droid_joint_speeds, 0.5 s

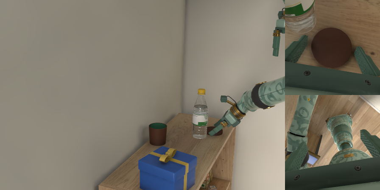R joints 120 1 -94 73 -100 117 -147, 409 47 1445, 0 0 -100, 0 -100 0, 110. L joints 63 2 -83 34 46 -83 -59, 640 202 1068, 48 51 -72, 73 -69 0, 98. Torso joints 581. Camera -639 1014 1663, 90 -33 -28, -34 -94 0

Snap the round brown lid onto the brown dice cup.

[0.00, 0.00, 0.00, 0.00, 0.00, 0.00, 0.00, 0.00, 0.00, 0.00, 0.00, 0.01, -0.01, 0.00, 0.01, 0.35, 0.000]
